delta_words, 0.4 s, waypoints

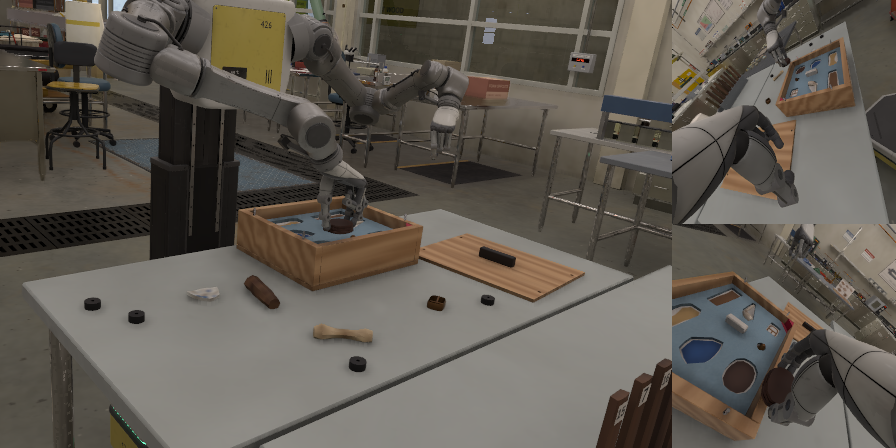R 46 382 1248, 2 100 0, 74 -2 67, 53, tips 13 14 134, 26 82 136, 7 84 135, -11 46 60. L 315 316 1743, 0 100 0, 22 0 97, 23, tips 15 -24 123, 17 -78 124, 7 -47 80, -11 -43 71. Base. Camera 529, 3 30 95, 99 -10 0

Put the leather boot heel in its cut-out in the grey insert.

R left 29 down 19 away 49 tipaway 1 cw 6 close 15t501520497i499489498m500490497r500500500 L near 1 tipaway 0 open 1t500500500i500500500m500500500r500500500 B499500500
